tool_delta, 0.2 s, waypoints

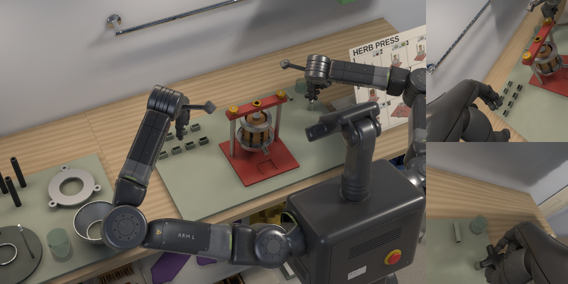R 318 1346 1435, 0 100 0, 34 0 94, 17, tips 15 24 124, 15 68 126, 6 43 75, -10 40 66, -21 39 59. L -93 1150 1091, 0 100 0, -9 0 -100, 40, tips 15 -19 124, 24 -74 125, 6 -75 125, -10 -40 66, -22 -39 59. Base. Camera 1434, -1 74 67, 100 1 0

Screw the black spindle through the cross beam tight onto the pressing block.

R500500501500500500490t499505500i500492500m500500500r500499500l500500500 L500500500t501499500i500500500m500499500r500500500l500500500 B500500500
